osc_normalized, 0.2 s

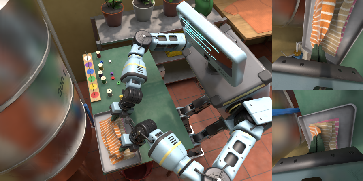R 640 -3 65, 52 1 -85, -85 -2 -52, 2. L 632 169 69, 53 0 -85, -85 -1 -53, 2. Base. Camera 647 458 983, -15 -54 -82, -96 27 0

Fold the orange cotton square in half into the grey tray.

[-0.052, 0.000, -0.033, -0.001, -0.019, 0.000, 0.92, -0.058, 0.004, -0.044, -0.002, -0.018, 0.001, 0.98, 0.000, 0.000, 0.000]
